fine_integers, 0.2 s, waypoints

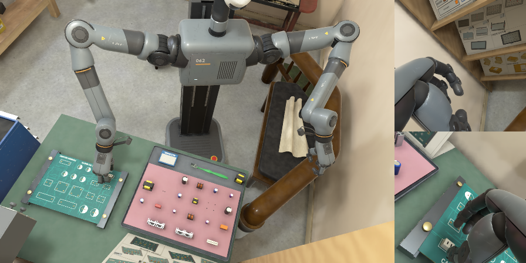R 439 -464 67, -1 -2 -100, 95 -32 0, 31, tips 17 23 123, 26 71 125, 6 71 125, -13 40 63. L 511 378 183, 1 0 -100, -97 -26 -1, 11, tips 17 -28 107, 26 -65 109, 6 -44 75, -13 -40 66. Base. Camera 863 -225 1164, -48 13 -87, 11 99 8
43896,-46442,6673,25350,18283,-314,3124,1670,2298,12348,2568,7069,12477,560,7076,12471,-1317,4018,6316,51137,37778,18340,-24850,19109,-131,1066,1690,-2754,10747,2564,-6548,10912,560,-4392,7510,-1311,-4017,6615,0,0,0

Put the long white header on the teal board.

45594,-44130,10123,25448,18164,-321,3245,1678,2221,12346,2565,7078,12476,560,7137,12470,-1327,4027,6557,51141,37827,18288,-24856,19116,-142,1077,1726,-2754,10782,2589,-6551,10909,560,-4370,7471,-1337,-4010,6582,-2,0,1
